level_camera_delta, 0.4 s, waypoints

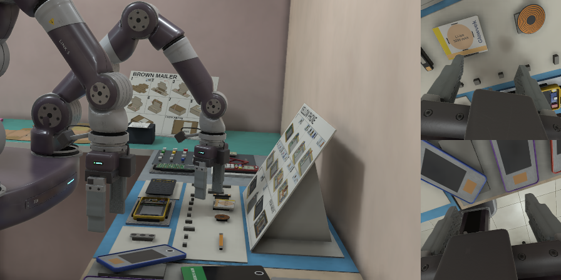R -168 333 964, 0 100 0, -18 0 -98, 94. L 17 401 1394, -1 100 0, -51 -1 -86, 75. Base. Camera 455, 1 19 98, 100 -5 0

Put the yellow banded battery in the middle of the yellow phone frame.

R500500500 L544520531500450499500 B500500500
